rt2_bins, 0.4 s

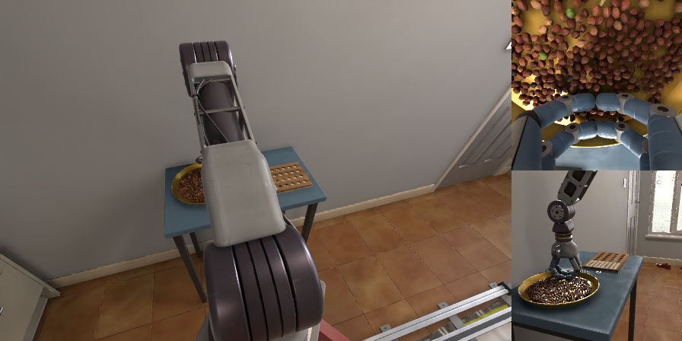R 590 -525 8, -4 -5 -100, 71 -70 0, 0, tips 18 -9 130, 18 7 129, -18 6 131, -18 -6 131. Head -69 42. Camera 173 112 706, 27 -70 -66, -93 -36 0

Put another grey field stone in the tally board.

0 128 128 143 128 128 128 255 128 128 128 128 128 128 128 128 128 128 128 128 128 128
